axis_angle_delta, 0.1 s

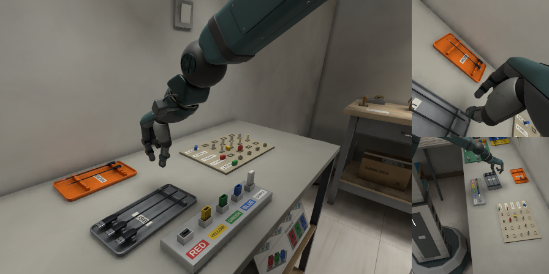R 36 -609 104, 0 0 -100, -7 -100 0, 9, tips 15 29 125, 16 64 125, 7 43 74. Base. Camera 337 -247 328, -75 -57 -35, -62 78 5

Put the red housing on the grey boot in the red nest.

position: -0.2 0.0 0.0; rotation: -0.09 -0.99 -0.13 0.2; gripper: 0.9; thumb: 0.0 0.0 0.0; index: 0.0 -0.1 0.0; middle: 0.0 0.0 0.0
base: -3.0 0.0 -0.2
